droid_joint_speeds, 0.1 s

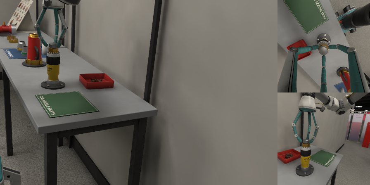R joints 61 26 -76 111 -115 99 136, 369 9 945, 0 0 -100, -55 83 0, 42, tips 0 -27 199, 23 14 199, -24 14 199. Torso joints 471. Base. Camera 131 -1207 1189, 46 83 -33, 89 -45 10

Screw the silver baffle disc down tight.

[0.20, 0.05, -0.22, -0.02, 0.17, -0.24, -2.06, 0.74, 0.000, 0.000, 0.000, 0.000, 0.000, 0.000, 0.000, 0.000, 0.000, 0.000, 0.000, 0.000, 0.00]
